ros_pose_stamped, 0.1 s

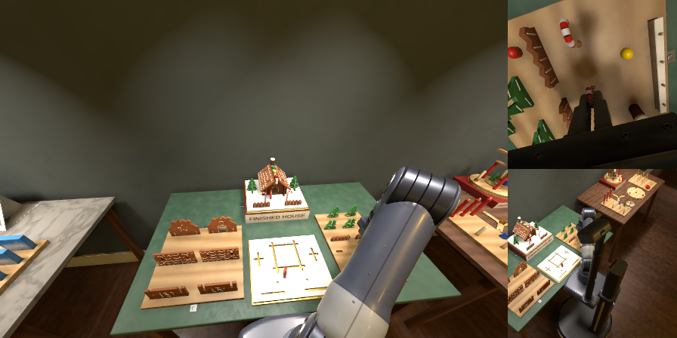R 386 -378 74, 0 3 -100, -100 2 0, 8. Base. Camera 28 143 782, 81 -9 -59, -11 -99 0
pose: {position: {x: 0.3861, y: -0.3784, z: 0.0739}, orientation: {x: -0.701, y: 0.713, z: 0.010, w: 0.010}}
gripper: {position: 0.0077}
base: {forward: 0.0000, left: 0.0000, turn_left: 0.000}

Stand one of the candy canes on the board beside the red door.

pose: {position: {x: 0.3858, y: -0.3780, z: 0.0841}, orientation: {x: -0.701, y: 0.713, z: 0.010, w: 0.010}}
gripper: {position: 0.0047}
